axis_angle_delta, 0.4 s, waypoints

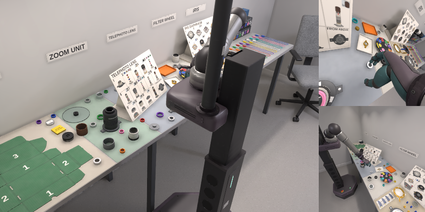R 428 -382 103, 0 1 -100, 77 -64 -1, 55, tips 14 12 125, 24 81 125, 6 82 125, -10 41 63, -21 39 59. Base. Camera -536 944 1056, 55 -61 -57, -72 -69 3

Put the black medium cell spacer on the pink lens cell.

position: 3.8 -17.4 -4.3; rotation: -0.03 0.02 -1.00 19.9; gripper: 5.5; thumb: 0.0 0.0 0.0; index: 0.0 0.1 0.0; middle: 0.0 0.1 0.0; ring: 0.0 -0.1 0.3; little: 0.0 0.0 0.1
base: 0.0 0.0 0.0
